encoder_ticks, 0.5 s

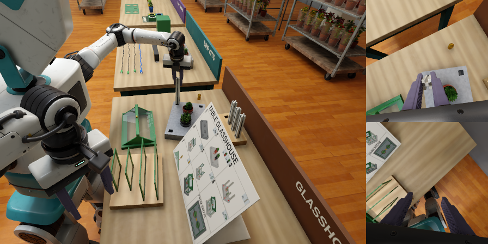R joints 146 53 -110 125 130 -94 101, 301 -209 302, 0 0 -100, -57 -82 0, 72. L joints 129 84 -122 104 -102 100 -73, 384 548 169, 0 30 -95, 100 0 0, 19. Torso joints 391. Base. Camera 522 -442 768, -8 75 -66, 99 13 3
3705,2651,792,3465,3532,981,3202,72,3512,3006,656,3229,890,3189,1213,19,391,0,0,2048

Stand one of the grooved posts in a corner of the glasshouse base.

3704,2651,792,3465,3532,981,3202,72,3495,3009,650,3233,882,3168,1218,0,391,0,0,2048
